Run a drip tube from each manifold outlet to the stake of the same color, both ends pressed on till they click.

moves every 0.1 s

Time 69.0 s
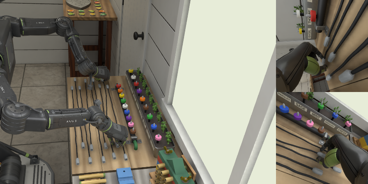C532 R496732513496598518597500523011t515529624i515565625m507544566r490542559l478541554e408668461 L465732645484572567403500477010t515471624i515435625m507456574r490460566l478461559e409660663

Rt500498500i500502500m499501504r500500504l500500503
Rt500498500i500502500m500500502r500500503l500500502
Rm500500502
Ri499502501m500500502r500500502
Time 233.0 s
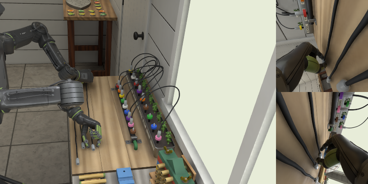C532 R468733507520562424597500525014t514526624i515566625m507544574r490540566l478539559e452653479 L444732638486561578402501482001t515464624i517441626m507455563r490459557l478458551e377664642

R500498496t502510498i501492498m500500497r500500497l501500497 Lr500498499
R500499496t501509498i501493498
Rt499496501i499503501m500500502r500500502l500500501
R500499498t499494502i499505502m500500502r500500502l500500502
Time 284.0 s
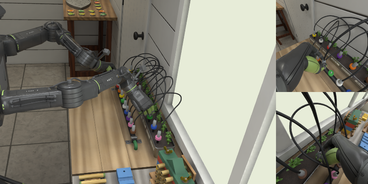C532 R529709543535589529561502420002t520534624i516559625m507543567r490540560l479540555e450657487 L491700591562577485479497402002t515465624i516440625m507455562r490457556l478458551e402655628

R491491494t493490500i499512501r500499506 L510507487499500500500
R484482487t495490500i499511501m500501505r500501503l500499503 L510508486
R477472478t499496500i500503500r500500502 L509509487499500500500
R473468474i500499500 L509511489499500500500e511503489
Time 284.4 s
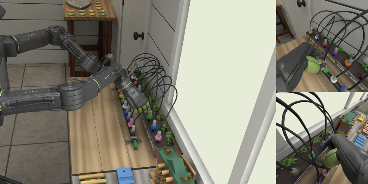C532 R521701536535589529561501421017t514524624i515569625m507544574r490540565l479539559e453652476 L496704586562577483479496402002t515465624i516440625m507455562r490457556l478458551e407658623

R473468473t501501500 L507512491
R476473475 L505512494
R482480481 L503510496
R488486488 L501506497
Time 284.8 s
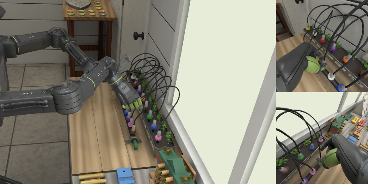C532 R512691527535589529561501421016t515525624i515568626m507544574r490540566l479539559e453645461 L498709583562577483479496402002t515465624i516440625m507455562r490457556l478458551e410660620

R493492494 L500502499
R497496498
L499499500t499492498m500500501
hold
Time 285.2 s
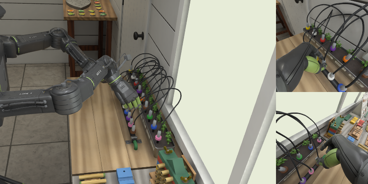C532 R511689526535589529561501421016t515525624i515568626m507544574r490540566l479539559e453644459 L498710583562577483479496402003t515465624i516440625m507455562r490457556l478458551e410660620

hold
hold
hold
R499499500
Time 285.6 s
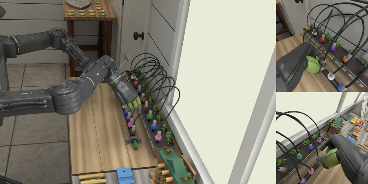C532 R511689526535589529561502421016t515525624i515568626m507544574r490540566l479539559e453644459 L498710583562577483479496402002t514465625i516440625m507455563r490457556l478458551e410660620

hold
hold
hold
hold
L500503500t501490496i501509497
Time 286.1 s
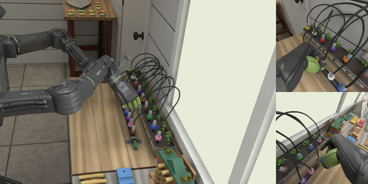C532 R512689526535589529561501421016t515525624i515568626m507544574r490540566l479539559e453644459 L498710583562577483479496402002t514465625i516440625m507455563r490457556l478458551e410660620

L500506500500500499500t501485494i502514495
L500507500t501484494i502515495
L499505500500500499500
L499504499
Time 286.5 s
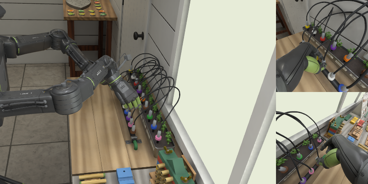C532 R512689526535589529561502421016t515525624i515568626m507544574r490540566l479539559e453644460 L499712584562576483479496402001t515464624i516440625m507455563r490457556l478458551e410662620

L499504499i503516494
L499504499
L499503500
L499502499
